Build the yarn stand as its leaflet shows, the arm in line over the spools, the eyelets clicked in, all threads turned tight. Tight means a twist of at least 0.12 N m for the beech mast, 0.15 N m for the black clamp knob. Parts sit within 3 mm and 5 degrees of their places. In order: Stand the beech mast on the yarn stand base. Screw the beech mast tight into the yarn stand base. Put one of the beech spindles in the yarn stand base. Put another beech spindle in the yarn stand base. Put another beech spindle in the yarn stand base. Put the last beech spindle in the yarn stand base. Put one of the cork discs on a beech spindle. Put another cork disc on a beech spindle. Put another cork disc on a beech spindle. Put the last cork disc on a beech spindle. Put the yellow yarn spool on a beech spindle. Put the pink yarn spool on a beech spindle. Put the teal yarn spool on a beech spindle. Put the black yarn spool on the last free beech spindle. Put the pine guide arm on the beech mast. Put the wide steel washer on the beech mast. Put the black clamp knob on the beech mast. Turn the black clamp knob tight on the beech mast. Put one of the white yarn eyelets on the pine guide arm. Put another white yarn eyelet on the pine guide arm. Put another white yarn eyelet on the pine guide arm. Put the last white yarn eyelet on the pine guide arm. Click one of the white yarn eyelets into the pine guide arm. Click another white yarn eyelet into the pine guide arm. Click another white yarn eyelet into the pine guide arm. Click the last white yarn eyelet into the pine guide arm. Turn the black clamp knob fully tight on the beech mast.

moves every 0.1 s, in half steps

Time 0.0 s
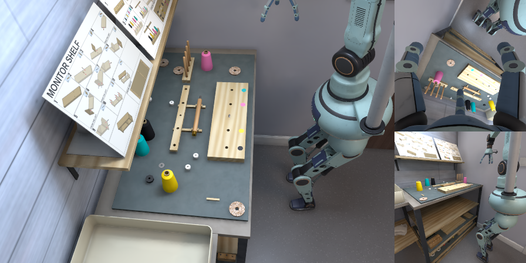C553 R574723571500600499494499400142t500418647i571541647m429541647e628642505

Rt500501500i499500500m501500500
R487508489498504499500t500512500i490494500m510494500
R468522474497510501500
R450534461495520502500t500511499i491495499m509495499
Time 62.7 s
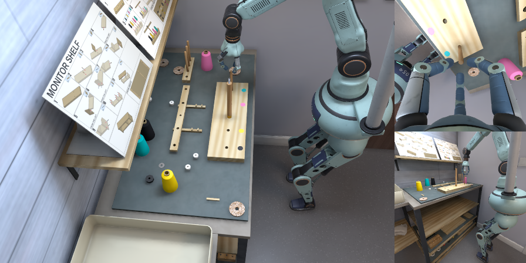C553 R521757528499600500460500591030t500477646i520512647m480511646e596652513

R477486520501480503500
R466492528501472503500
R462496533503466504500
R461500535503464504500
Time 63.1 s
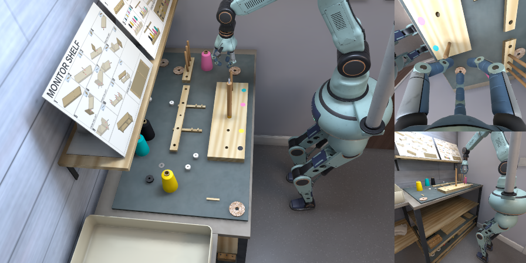C553 R513756535497600500440498580030t500477646i520512647m480511646e592654515

R462500533503464504500
R460500532503462504500
R461502530504464502500
R461502530504464502500
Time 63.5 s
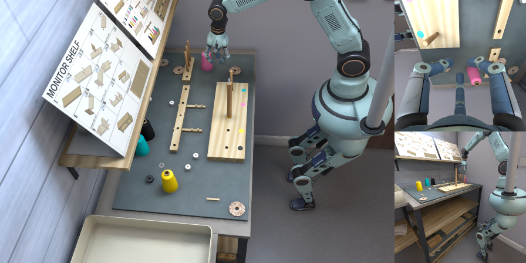C553 R505756541495600501420495560030t500477646i520512647m480511646e586658519

R463502531504464502500
R462504533504464502500
R463504531504464502500
R461502530504464500500
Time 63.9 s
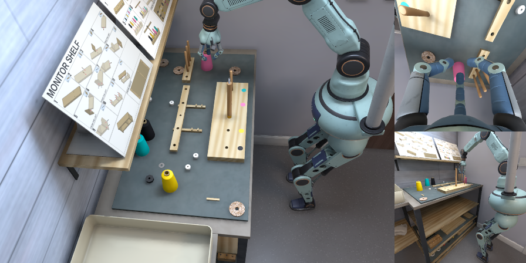C553 R496756548494600502407494535030t500477646i520512647m480511646e579664522

R460502532504464500500
R463504531504464502500
R462504533504464502500
R460502532504464500500
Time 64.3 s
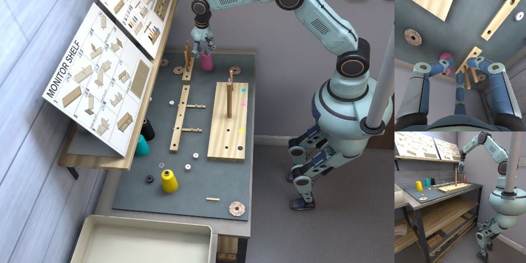C553 R487757556493600502401493508030t500477646i520512647m480511646e572671526

R461502530504464500500
R461504530504464502500
R459504534501464503500
R459502534501464503500
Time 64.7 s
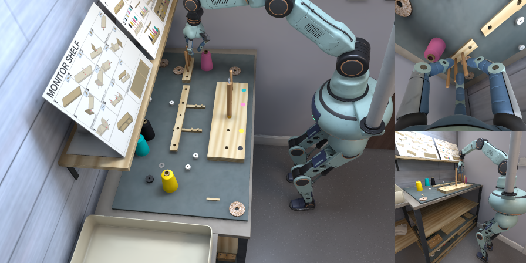C553 R478758562492600502402492480030t500477646i520512647m480511646e565681531

R460502532503466504500
R468504525503474504500
R479506516501482503500
R489504508502490501500
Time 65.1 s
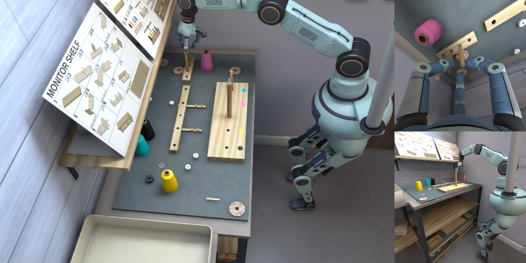C553 R472758567490599501408491463030t500477646i520512647m480511646e560692535

hold
hold
hold
R495500502503500504500
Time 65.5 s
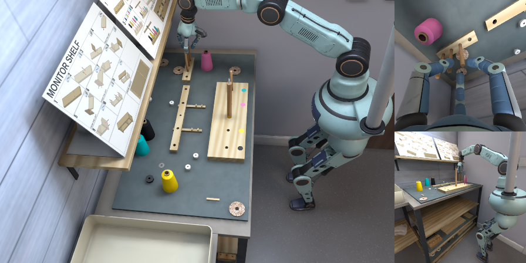C553 R472758567490599502408491462030t500477646i520512647m480511646e560692535

R488498503508500506500
R481498502514502509500
R479498503515502510500
R481498502514500509500
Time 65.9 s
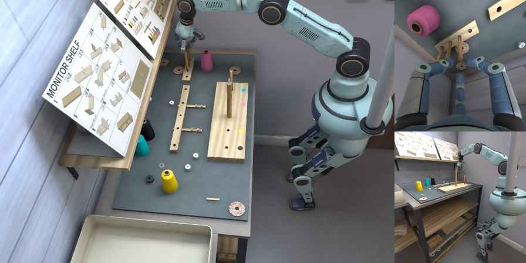C553 R468758568484598510408489462030t500477646i520512647m480511646e560690533

R486498502510500507500
hold
hold
hold
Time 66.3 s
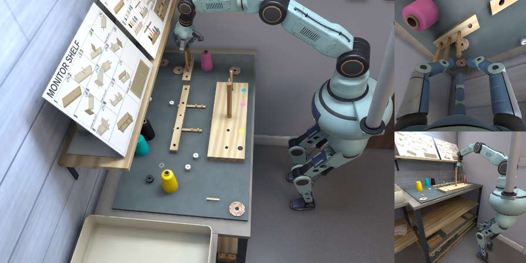C553 R466758568481597514409488461030t500477646i520512647m480511646e560689532

R497516507
R492534512
R493544510
R498548504
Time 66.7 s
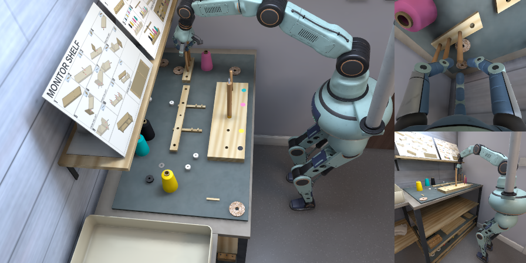C553 R465764570481597514409488461030t500477646i520512647m480511646e559692533

R500560500
R500566500
R500568500
R500556500
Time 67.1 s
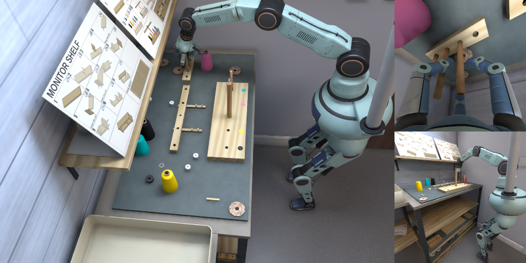C553 R465780570481597514409488461030t500477646i520512647m480511646e557696533

R500538500
R500524500
R500510500
hold
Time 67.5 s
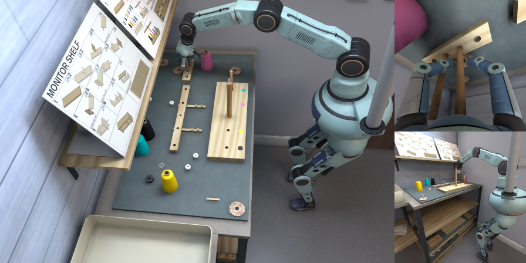C553 R465784570481597514409488461030t500477646i520512647m480511646e556699534

R500500500
hold
R500496500
R500480500
R500464500
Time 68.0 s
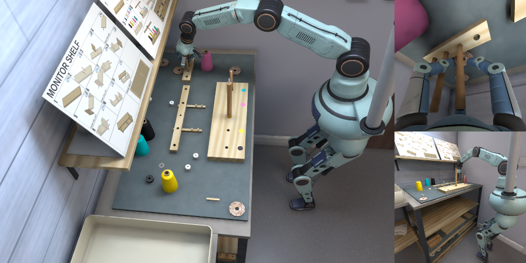C553 R465781570481597514409488461030t500477646i520512647m480511646e556698533

R500454500
R500452500
R500450500
R500452500
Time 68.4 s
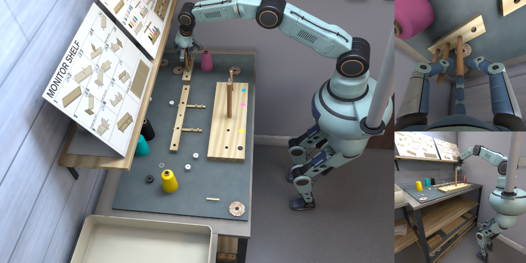C553 R465772570481597514409488461030t500477646i520512647m480511646e558694533

R502452501
R502450501
R500454500
R498462499
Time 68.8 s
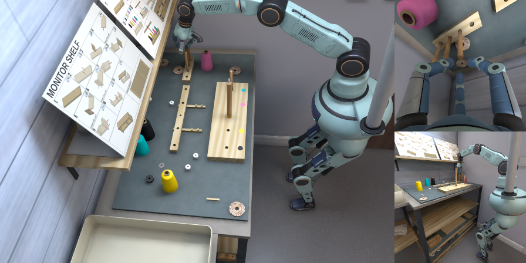C553 R465760570481597514409488461030t500477646i520512647m480511646e559692533

R500480500
R500494500
hold
R500500500
R501500498
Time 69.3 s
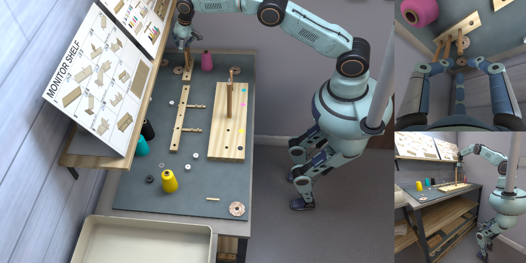C553 R465758570481597514409488461030t500477646i520512647m480511646e559692533

R504498495
R509496491
hold
hold
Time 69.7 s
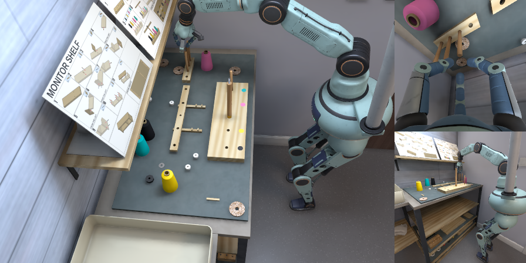C553 R466758569481597514409488461030t500477646i520512647m480511646e560689532

hold
R500500500
R500502500
R494514504
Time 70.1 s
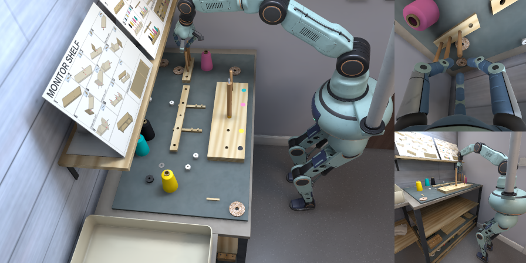C553 R466758569481597514409488461030t500477646i520512647m480511646e560689532

R489530508
R492544507
R496550503
R500560500
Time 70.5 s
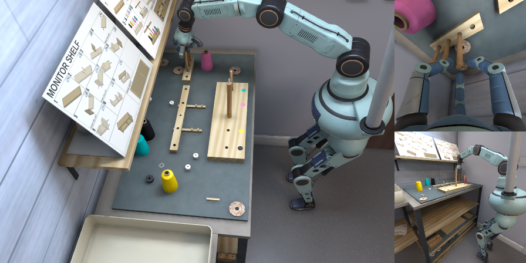C553 R465768570481597514409488461030t500477646i520512647m480511646e558694533

R500566500
R500566500
R500554500
R500536500
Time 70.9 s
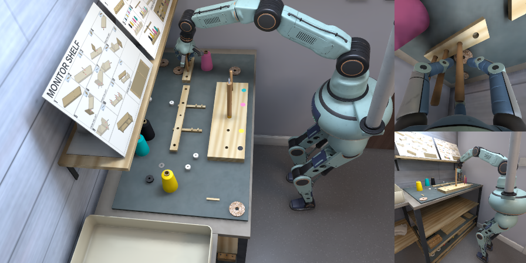C553 R465780570481597514409488461030t500477646i520512647m480511646e557697533

R500522500
R500510500
hold
R500500500
hold
Rt500504500i496498500m504498500
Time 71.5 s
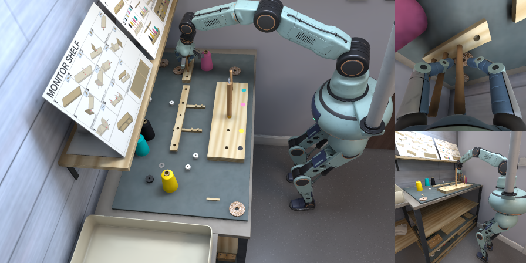C553 R465783570481597514409488461030t500477646i520512647m480511646e556699533

hold
Rt500504500i496498500
Rt500504500i496497500m504498500
Rt500504500i496497500m504498500
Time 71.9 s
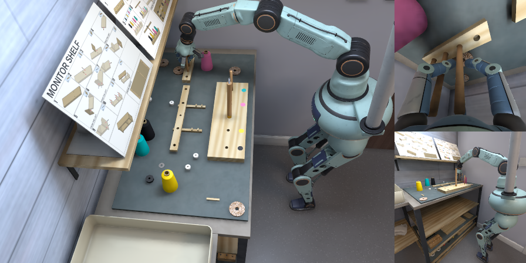C553 R465783570481597514409488461019t500483646i516509647m485509646e556699533

Rt500504500i496497500
Rt500504500i495498500m504498500
Rt500504500i495498500m504498500
Rt500504500i495498500m504498500
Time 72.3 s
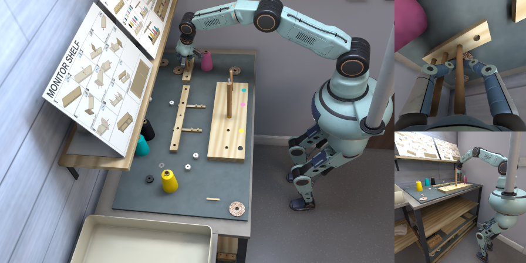C553 R465783570481597514409488461010t500487646i511507647m488507646e556699533

Rt500504500i495497500m504498500
Rt500504500i495497500m504498500
Rt500504500i495497499m504498500
Rt500504500m504497500
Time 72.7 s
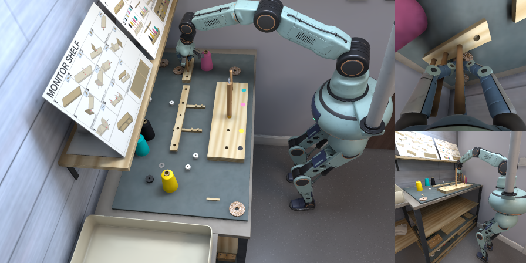C553 R465783570481597514409488461001t500491647i507504647m492505647e556699533

Rt500505500i497498499m504497500
R500498500t500504498i494496497m505497497
R500488500t500504497i492495496m506496496
R500474500t500505497m506496496
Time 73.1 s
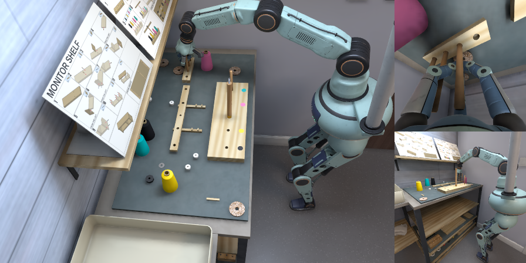C553 R465782570481597514409488461000t500492647i506504647m493504647e556698533

R501468498t500505498
R505468494
R517476473501494498500
R532484451499490497500
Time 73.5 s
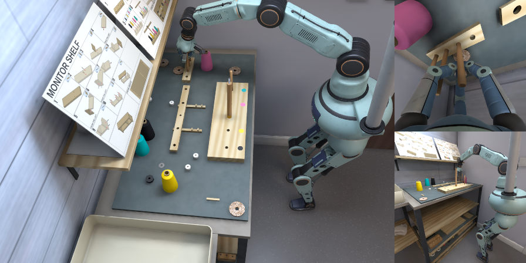C553 R468775566481597514410488459000t500493647i505503647m493503647e558692532

R545488430499486497500t500507497i491495495m509495495
R558494408498480495500t500512493i485491490m516492490
R565490392498478495500t500517490i479488485m522489485
R565490393496478494500
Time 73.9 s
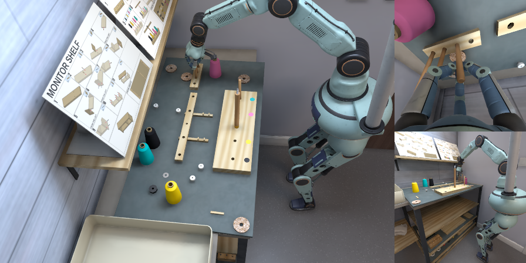C553 R477774552481597512415490448000t500492648i504502647m493502647e567677524

R563492402497478492500
R566496405497476492500
R567496401496476494500
R570496401496478494500
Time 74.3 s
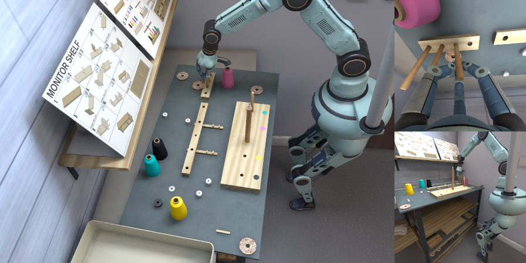C553 R491773534483598508426492433000t500491648i504500646m493501647e575666516

R572496401496480494500i481491486m521491486
R574496407495482493500
R574498411493486492500
R574502416493488492500t500519489
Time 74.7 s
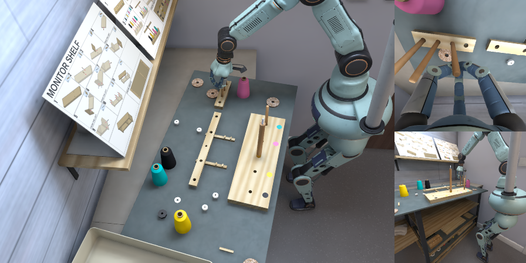C553 R508772514486599502437493423000t500491648i504500646m493500647e585658510

R559504433496492494500
R541506451496496494500
R523508471
hold
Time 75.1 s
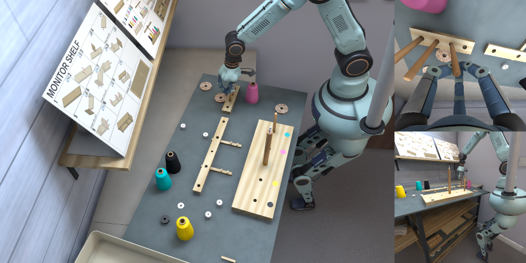C553 R515773507488599500440493420000t500491648i504501646m493500647e590655507

Rt500513493i487494492m514495492
Rt500506497i496499497m505500497
Rt500505497
Ri496498497m505499497
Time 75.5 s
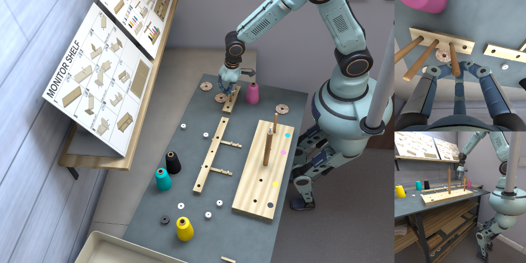C553 R515773507489599500440493420000t500490648i505502646m493502647e590655507

Rt500511494i490494493m511495493
Rt500516491i483490488m518491488
Rt500518490i482489486m519490486
Rt500513493i487492491m514493491
Rt500506497i495497497m505498497
Rt500504498i498499499m503500499
Ri498498498m503500498
Rm503499498
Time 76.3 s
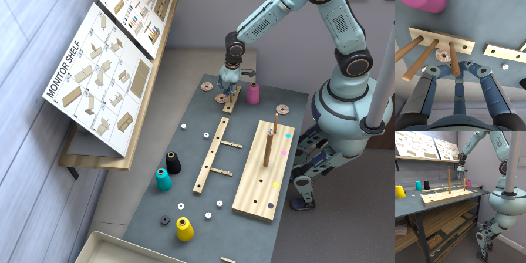C553 R515773506489599500440493421000t500490647i506502646m493502646e590655507

Ri497498498
R494498499
R486494502
R479488492
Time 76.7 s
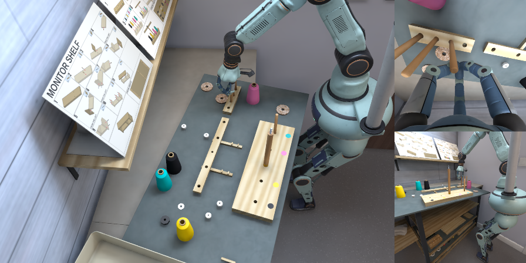C553 R513772506489599500439493421000t500491647i506502646m492502646e589655507

R476482475t500504498
R489488459501498494500
R503500448500496487500
R515518450500496487500
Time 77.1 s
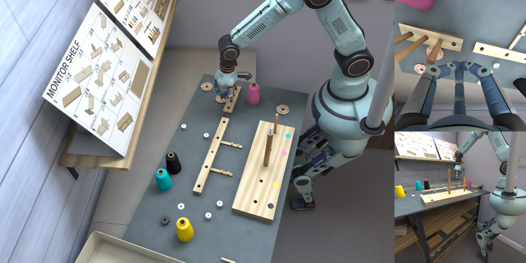C553 R512771497495600500441497420000t500491647i506502646m492502646e587657504

R526536459499496488500
R531548473499498493500
R527554484
R520552490
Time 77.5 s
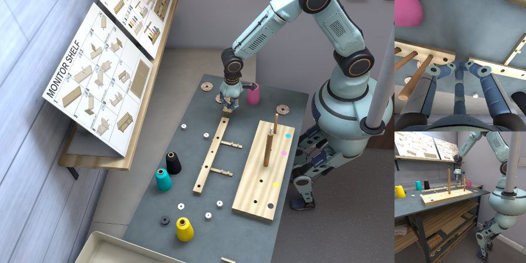C553 R518780492499600500442500419000t500491647i506502646m492502646e583659502

R512544494m504498498
R505528498
R502512501
hold
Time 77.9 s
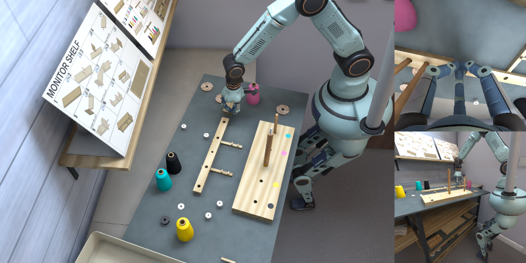C553 R520786491500600500442500419000t500491647i506502646m492502646e581661501

hold
R501514503
R501530503
R501534503
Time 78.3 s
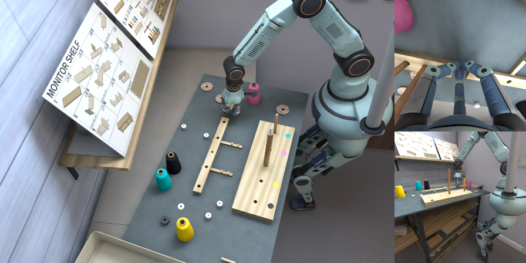C553 R520791491499600500442499419000t500491647i506502646m492502646e579663501

R502530501
R502524501
R499518502
R497510507
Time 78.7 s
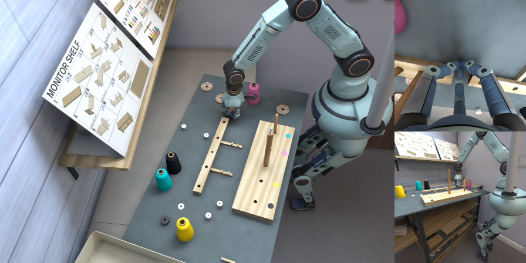C553 R520795492500600500442500419000t500491647i506502646m492502646e576666501

R494502513
R490500515500498500500
R489500519m504498498
R482500523t500509495i490494493m510493494
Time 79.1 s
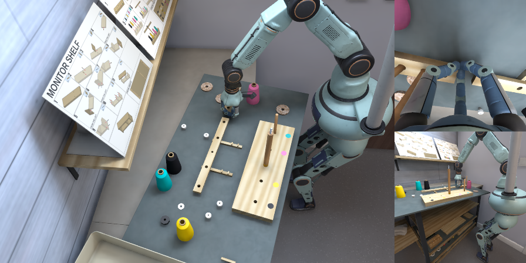C553 R519796494500600500442500418000t500492646i507503646m495505646e575666502

R475500528500498500500t500514492i482489488m516489489
R471498533t500515491i479488486m517487487
R465498536501496503500
R472500535t500514492m517486487
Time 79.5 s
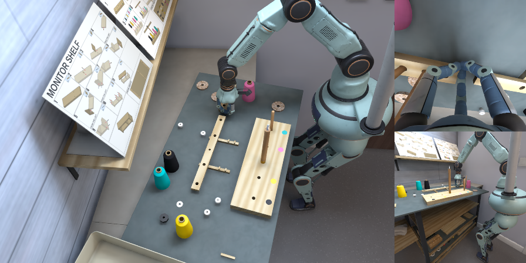C553 R514796499500600499444500417000t500494645i506503646m496506646e573668504

R475498533502498501500t500514492
R477498533502496501500
R475498534t500514492i479488485m517486487
R475498533501498503500t500514492
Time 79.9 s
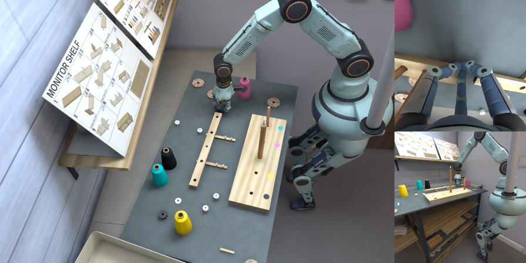C553 R510796504501600499446500416000t500494646i506503647m496506646e571670506

R475498533501498503500t500515492i478488485m518486487
R475498534502498501500
R475498533502498501500
R483498525
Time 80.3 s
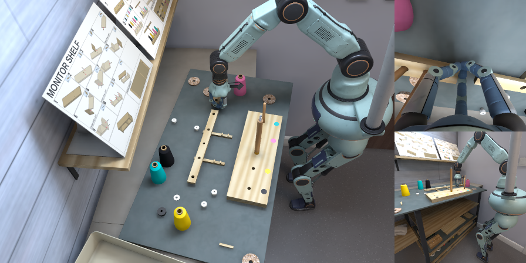C553 R506796508500600500447500415000t500495646i506504647m496507646e569672508

R490498515
hold
hold
R484500515500498500500
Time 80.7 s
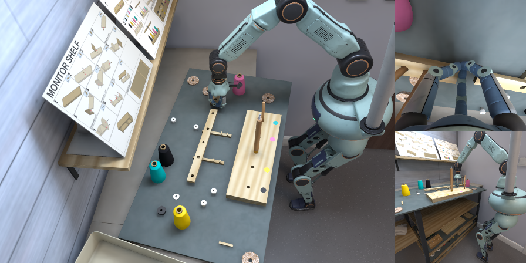C553 R506796509500600500447500415000t500495646i506504647m497507646e569672509

R472500522500496500500
R460498527
R451498532501498503500
R449498537500496504500
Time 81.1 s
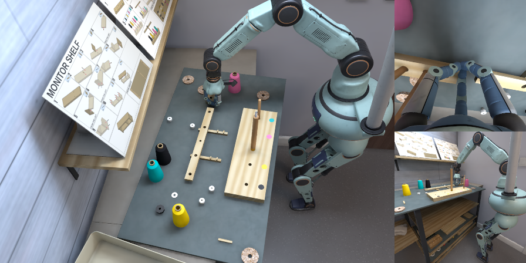C553 R500796513501600499449500414000t500495646i507503647m497507646e566676510

R462500533
R465498532501498503500m517485486
R465498532502496501500
R464500534
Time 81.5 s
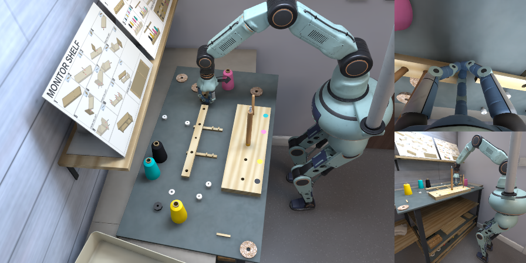C553 R494795517501600499451500413000t500495646i507503647m497507646e563680513

R466500535501498503500
R467498537501496503500
R468498538
R468498538502498501500
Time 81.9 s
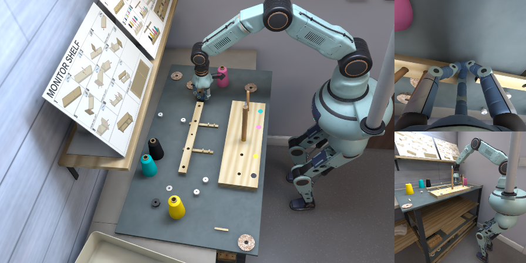C553 R488796523501600499453499412000t500495646i507503647m497507646e560684515

R468498540502498501500
R469498541503496504500
R471498542
R473498542501498503500
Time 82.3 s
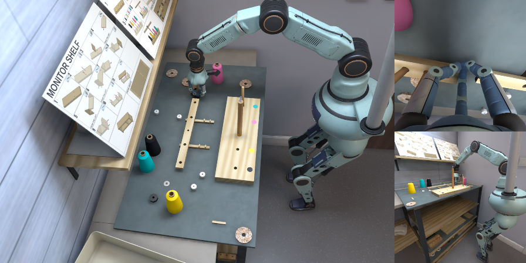C553 R483796529500600499455500411000t500495646i507504647m497508646e557689518

R475498543502498501500
R474498545502496501500
R477498544
R478498545501498503500
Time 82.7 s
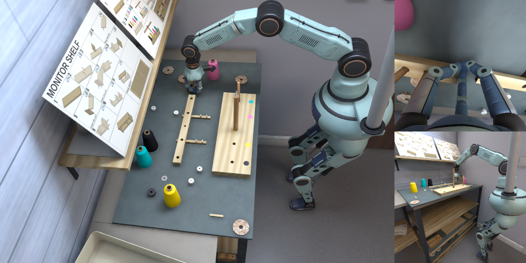C553 R478796536501600499457500410000t500496646i507504647m497508646e555694521

R477498547
R479498548502498501500
R482498547502496501500
R484498548
